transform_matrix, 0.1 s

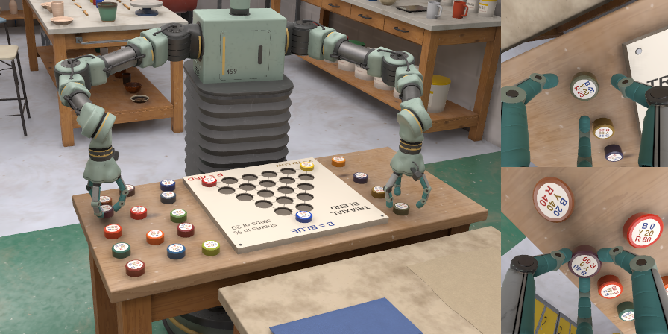R 490 -483 36, 0 0 -100, 82 57 0, 40, tips 0 -27 146, 24 14 145, -25 15 145. L 616 331 41, 0 0 -100, 29 -96 0, 79, tips 0 48 147, 41 -23 146, -41 -23 146. Base. Camera 2012 -537 853, -87 26 -42, 27 96 4
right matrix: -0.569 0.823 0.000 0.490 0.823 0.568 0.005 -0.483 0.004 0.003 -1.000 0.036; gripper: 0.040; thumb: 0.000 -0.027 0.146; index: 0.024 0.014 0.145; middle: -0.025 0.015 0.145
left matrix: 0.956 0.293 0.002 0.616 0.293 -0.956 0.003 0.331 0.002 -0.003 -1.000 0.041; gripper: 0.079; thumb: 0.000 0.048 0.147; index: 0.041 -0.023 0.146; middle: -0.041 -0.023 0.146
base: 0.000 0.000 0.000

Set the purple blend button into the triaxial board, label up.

right matrix: -0.671 0.741 -0.002 0.488 0.741 0.671 0.005 -0.446 0.005 0.002 -1.000 0.060; gripper: 0.025; thumb: 0.000 -0.013 0.140; index: 0.007 0.004 0.138; middle: -0.008 0.004 0.138
left matrix: 0.956 0.293 0.002 0.616 0.293 -0.956 0.003 0.331 0.002 -0.002 -1.000 0.041; index: 0.041 -0.023 0.147; middle: -0.041 -0.023 0.147
